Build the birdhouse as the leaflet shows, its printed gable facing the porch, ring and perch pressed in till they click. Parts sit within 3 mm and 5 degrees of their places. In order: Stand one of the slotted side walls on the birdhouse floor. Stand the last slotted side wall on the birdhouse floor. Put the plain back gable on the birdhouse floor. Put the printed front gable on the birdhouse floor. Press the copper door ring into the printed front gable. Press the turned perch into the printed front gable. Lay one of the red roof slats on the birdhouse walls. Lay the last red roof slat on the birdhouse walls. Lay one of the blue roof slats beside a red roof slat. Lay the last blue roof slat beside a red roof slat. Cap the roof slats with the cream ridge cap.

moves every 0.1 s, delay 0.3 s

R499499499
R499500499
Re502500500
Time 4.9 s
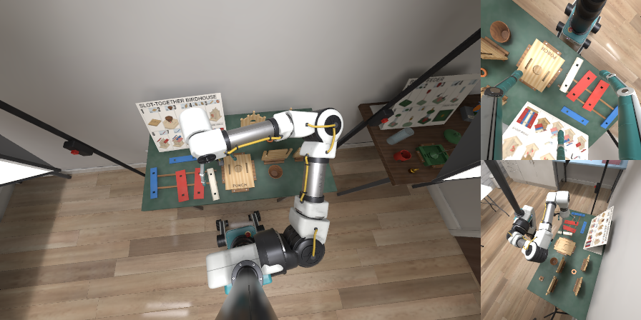C569 R471667308500600500402500479175t500404700i583548700m417548700e561608316

R499501499e502496499
Re503493498
Re503491498
Re504490498
Re504488497
Re504488497
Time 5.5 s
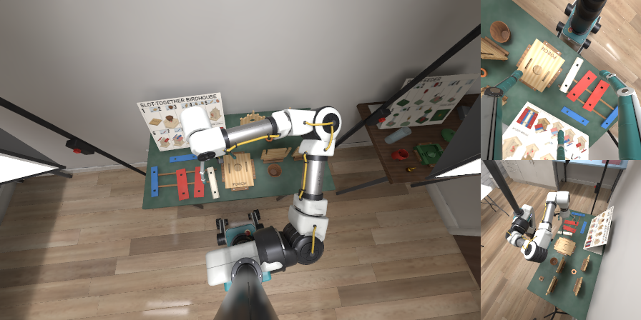C569 R470671313500600500402500479175t500404700i583548700m417548700e560610320

R499499498e503489498
Re503489498
Re503489498
R500499498
Re502495499
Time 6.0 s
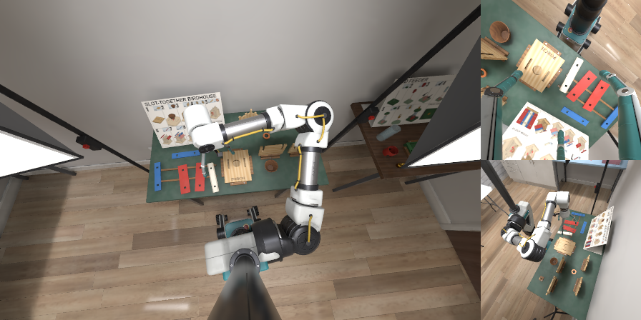C569 R468681323500600500402500479175t500404700i583548700m417548700e559615328

hold
R499498499
hold
hold
R511505500t500503500i498499500m502499500
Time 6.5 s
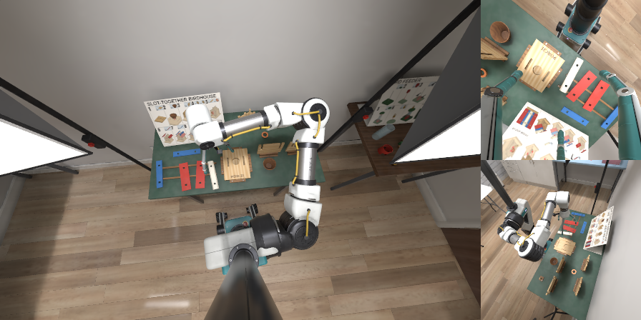C569 R467685326500600500402500479175t500404700i583548700m417548700e558616332

R524512501t500508500i493496500m507496500
R541521502t500512500i490494500m510494500
R552527504t500511500i490494500m510494500
R559531504t500511500i491495500m509495500
R561532504t500511500i490495500m510495500e561524488
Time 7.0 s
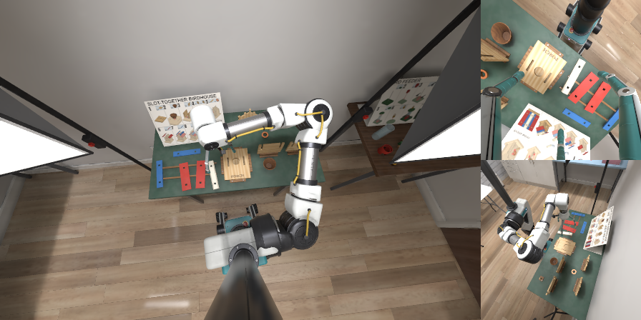C569 R472688327500600500402500479168t500410700i578545700m422545700e562618332

R561533503t500511500i491495500m509495500e561525484
R560533503t500511500i491494500m509494500e561526480
R560533503t500511500i491494500m509494500e561528476
R561532503t500511500i490494500m510494500e561527471
R561532503t500511500i490495500m510495500
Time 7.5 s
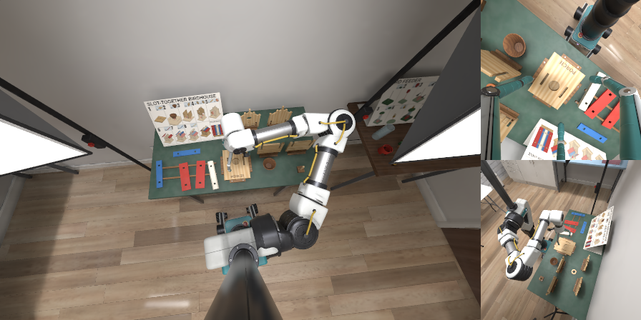C569 R495701329499600500402499479131t500429700i563536700m437536700e584627328

R561532504t500511500i490495500m510495500
R561533504t500505500
R560533504t500520498i475485497m525485497
R557531503t500501500i498499500m502499500
R552529502t500498500e539519456
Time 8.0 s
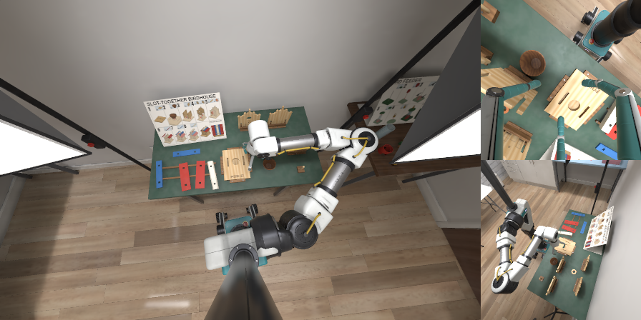C569 R520714331499600500402499479096t500447700i548528700m452528700e608638316

R540525502501500499500
R528521501m496502500
R514514500
hold
R501501499
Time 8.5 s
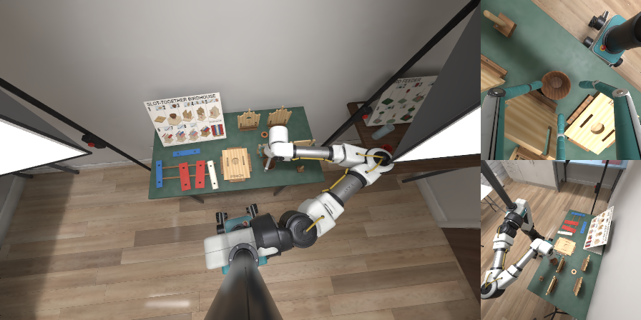C569 R540727333499600500402499479089t500449700i544526700m456526700e625648300

hold
hold
hold
hold
R499498499
R498497498
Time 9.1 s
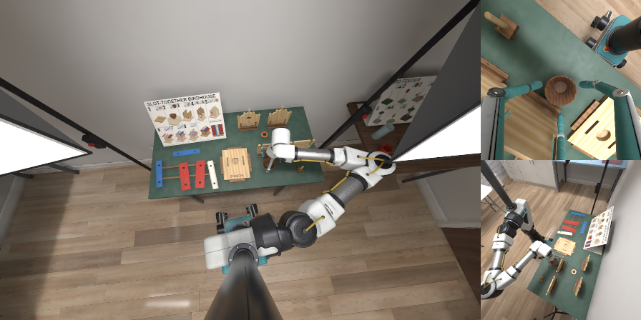C569 R543730333500600500402500479090t500449700i544526700m456526700e627650297

hold
hold
R499499499
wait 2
R500507499
R501515499
R501523499
R500526499
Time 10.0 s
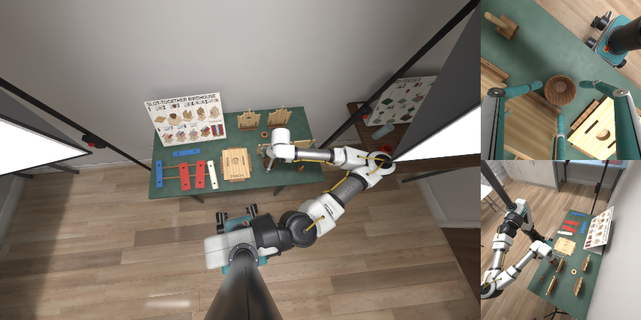C569 R543730333500600500402500479090t500449700i544526700m456526700e627650298

R500523500500500500500
R499518499
R499511499
hold
hold
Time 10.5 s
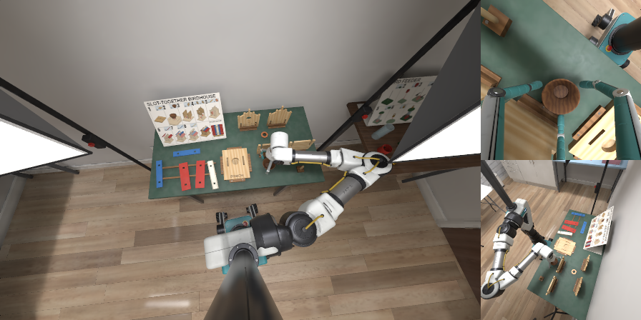C569 R544740333500600500402500479090t500449700i544526700m456526700e627653298

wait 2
Rt500506500i495497500m505497500
Rt500511500i491494500m510494500
Rt500504500i495497500m505497500
Rt500508499i489494499m510494499
Rt500503500i497499500m502499500
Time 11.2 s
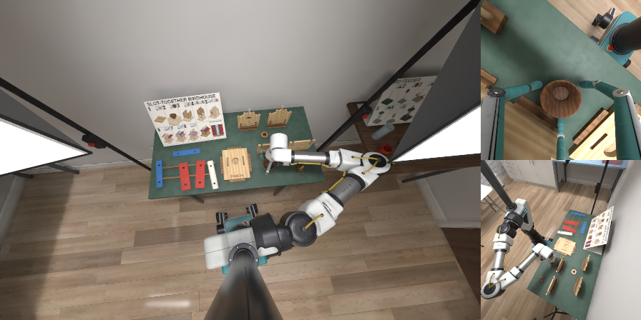C569 R544741333500600500402500479088t500450700i544525700m456525700e627654298

Ri496498499m504498499
Ri501500500m499501500
Ri501500500
hold
hold
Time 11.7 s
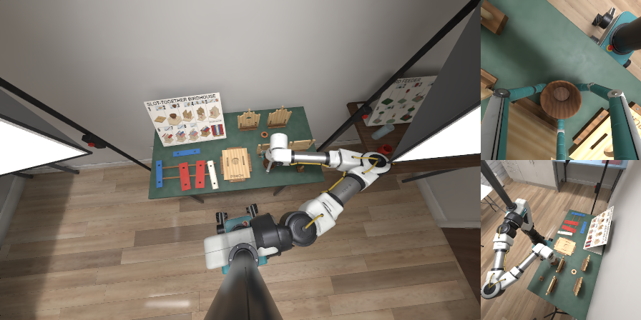C569 R544741333500600500402500479065t500460699i533520699m466519699e627654298

R497488499500501500500
R491478500500503500500
R475474502500508500500
R459478504500514500500e473487533
R446486506500519500500
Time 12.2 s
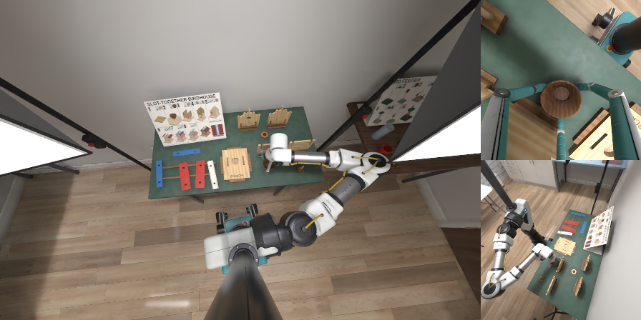C569 R543741333500600500402500479066t500460700i534520699m466520699e627654298

R441492506500521500500
R438496506500521500500
R438498505500521500500
R437498506500522500500e449497539
R439499506500522500500e447497535
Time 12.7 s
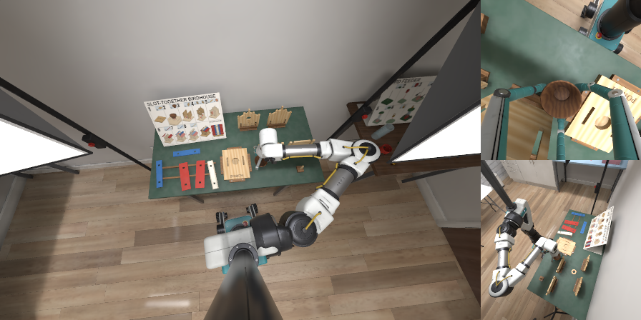C569 R526734336500600500400500501066t500460700i534520699m466520699e611649316

R442499505500520501500e450497529
R448499504500518501500
R460501503500514501500
R472503502501510501500
R484503501
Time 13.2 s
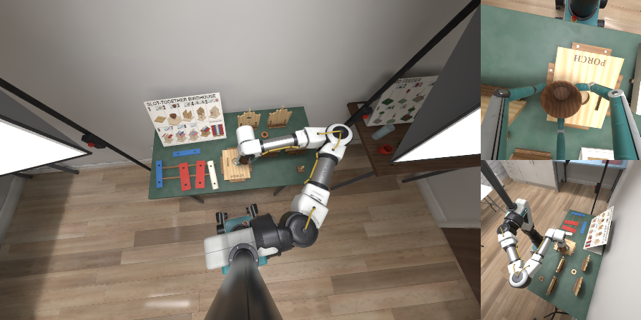C569 R504733338501600500404501528066t500460700i534520699m466520699e593648328

R492501500
R497500499500501500500
hold
hold
hold
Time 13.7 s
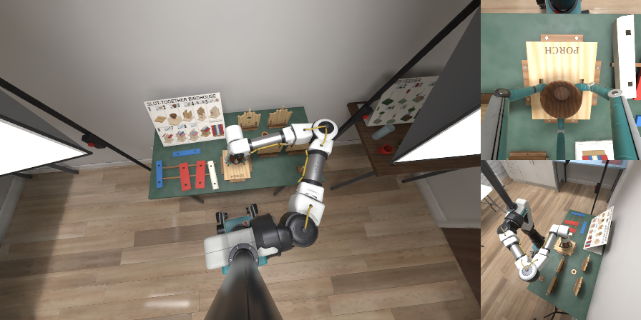C569 R493734339500600500409500541066t500460700i534520699m466520699e583648333

R499500498501500497500
R498501498501500494500
R498503499502500494500
R498504499501500496500
hold
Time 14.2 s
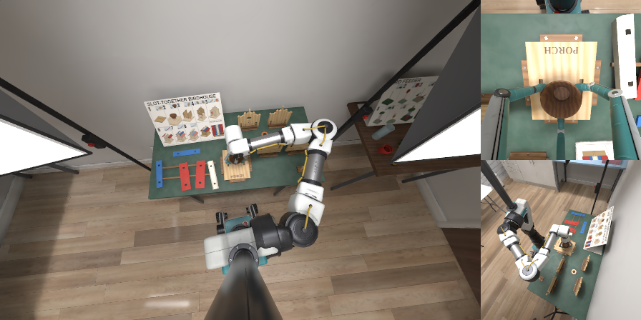C569 R493734339501600500409501541066t500460700i534520699m466520699e583648333

hold
R499500499
hold
hold
hold
R500500499
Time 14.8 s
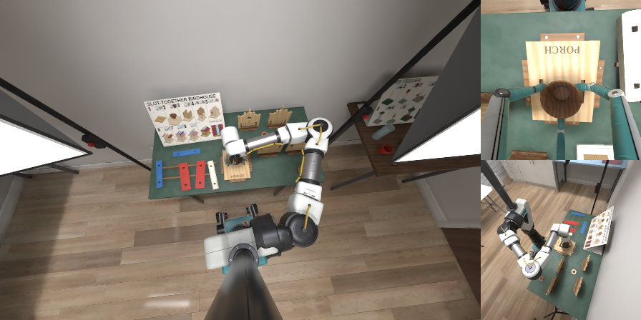C569 R493736339506600501409505541066t500460700i534520699m466520699e579648334

hold
R500501499
R499502499
R499503499
R499504499
R499505499
R499506499
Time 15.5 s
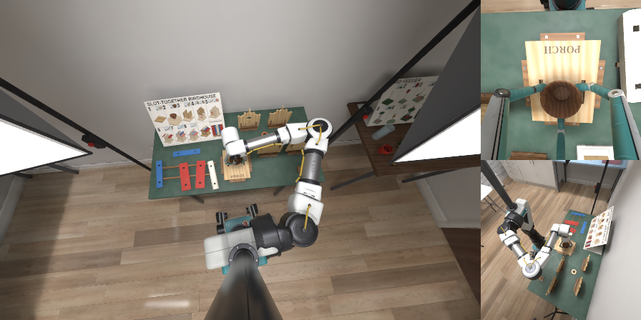C569 R493737339506600501409505541066t500460700i534520699m466520699e579649334

R499506499
R499505499
hold
hold
hold
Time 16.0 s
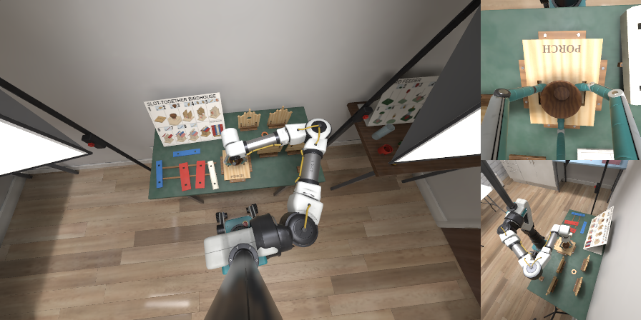C569 R493739339506600501409505541066t500460700i534520699m466520699e579650334

R500499498t500498500i502502500m498501500
Rt500492500i508505500m493504500
Rt500490500i513507500m491505500
Ri513507500
Ri509505500
Ri505503500
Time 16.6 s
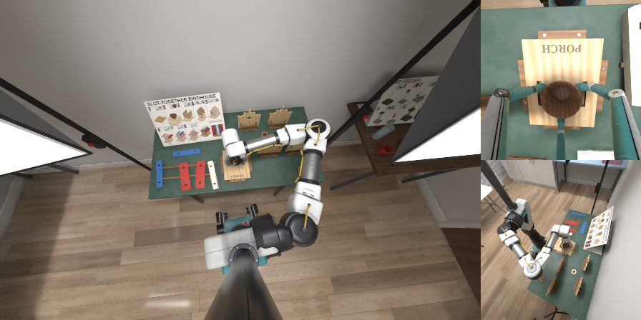C569 R493740339506600501409505541071t500457700i536521699m464521699e579651334

R499499499
R499493499i501500500
R499485499i500500501
R499477499i497498500
R499474499i496498500
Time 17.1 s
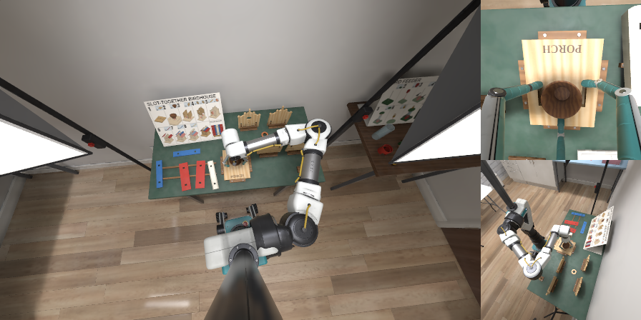C569 R493740339506600501409505541091t500450700i548528699m457525699e579651334

R499479499i496498500
hold
hold
R500498499
hold
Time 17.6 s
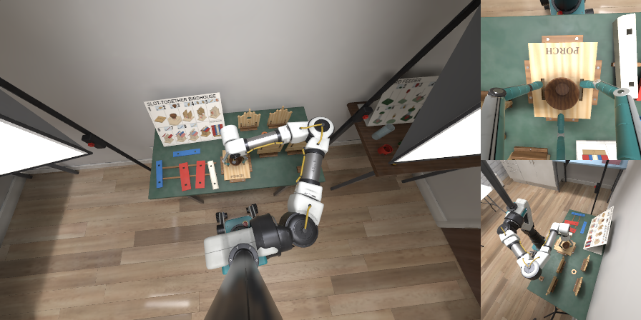C569 R493732339506600501409505541088t500450700i545526700m457525699e579647334

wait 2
R500486499500501499500t500502500i498499500m502499500e501490499
R503471500500502500500t500508500i493496500m507496500e505482496
R509454502500506500500t500512500i490494500m510494500
R518446504500511501500t500512500i490494500m510494500
R527449506500516501500t500512500i489494500m510494500
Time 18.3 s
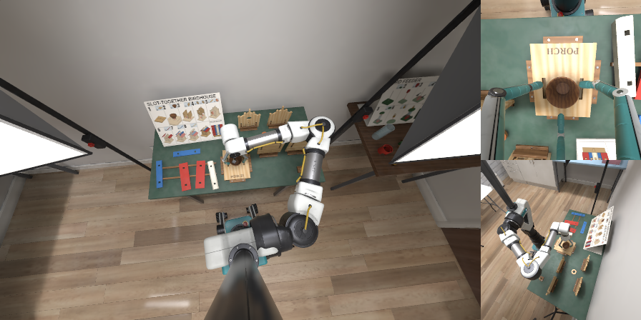C569 R493728339506600501409505542083t500453700i542524700m459524699e579644333

R535458509500520501500t500505500i490494500m509495500
R539469510500522501500t500505499i494497499m505497499
R540478511501523501500t500502500i499499500m501499500
R540486510500523500500t500501500i498499500m501499500e536496479
R540491511500524500500t500504499i493496498m506496499
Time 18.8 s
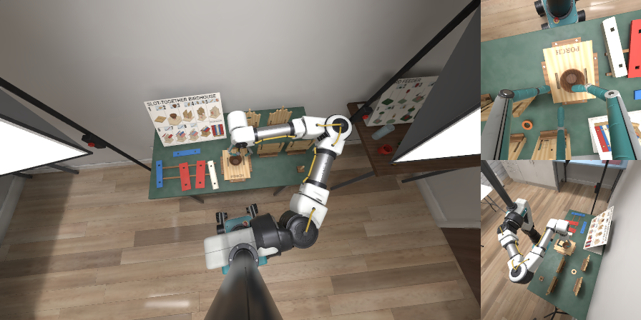C569 R502711342504600500419503558050t500468700i527516700m473516699e588636329

R540494510500524500500t500502500i498499500m501500500
R540497511501524501500t500503500i497499500m502499500
R540498511501523501500t500500501i503502501m498501501
R541499511501523501500
R541499510500523501500
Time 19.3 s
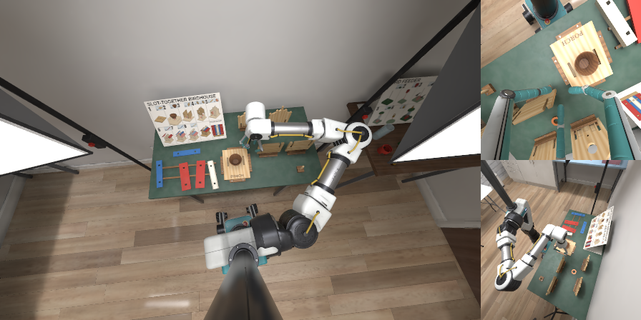C569 R519707347503600499442502582041t500472699i522513699m477513699e602635321

R540499510500523501500
R538499509500522501500
R534500508501520501500
R526503506501516500500
R518505504501511500500e512504488
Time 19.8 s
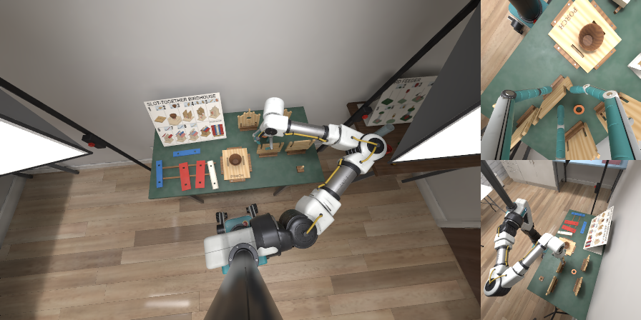C569 R537707352500600499475501597044t500472700i524514699m476514699e617640309

R509505502
R504502501500503500500
hold
hold
hold
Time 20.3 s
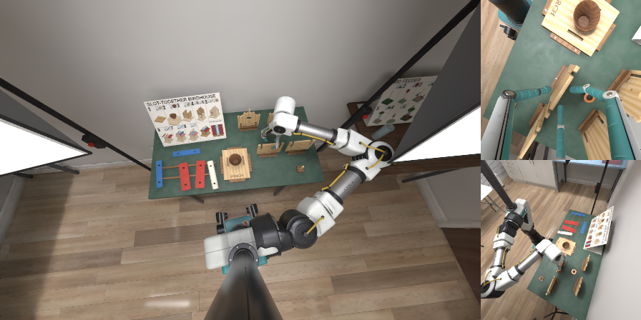C569 R544708354500600500490500599044t500472700i524514699m476514699e621641304

R499510499
R499521499
R500528498
R500525499
R499516498
hold
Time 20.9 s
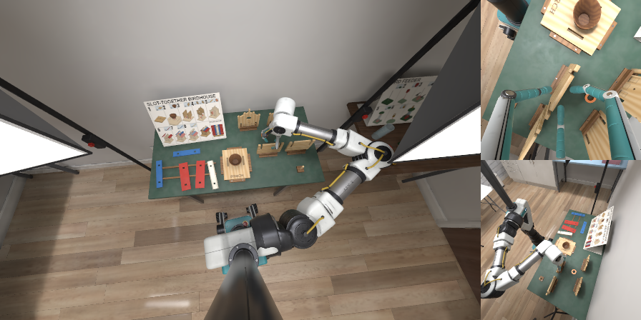C569 R544711355500600499490501600044t500472700i524514699m476514699e621642305

R499502499
hold
hold
hold
Rt500515500i487492500m513493500
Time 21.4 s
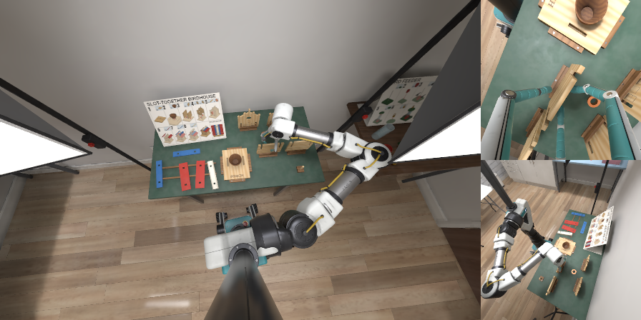C569 R544718354500600499490501600044t500472700i524514699m476514699e621645304

hold
Rt500516499
Rt500515498
Rt500515497
Rt500518496i498498500m502497500
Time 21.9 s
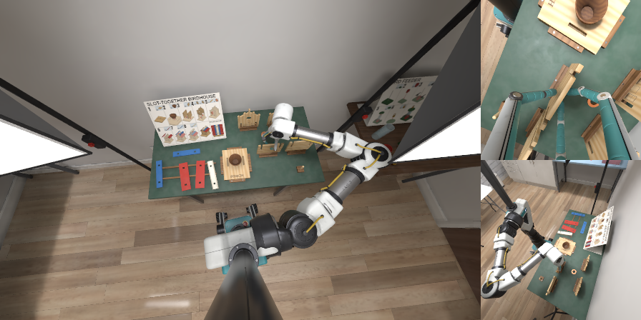C569 R545718354500600499490500600015t500487700i513507699m488507699e621645304

Rt500520494i497494499m502493499
Rt500522493i497489499m503489499
Rt500523490i496483497m504483497
Rt500524489i495478496m504478496
Rt500522489i494474494m506475493
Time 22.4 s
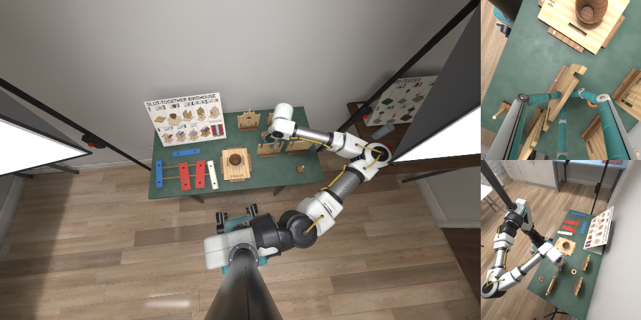C569 R545718355500600500490500600013t500496700i512512701m488512701e621645304

hold
hold
hold
R498486498
R496473498500498499500
R486465496500492499500e491484508
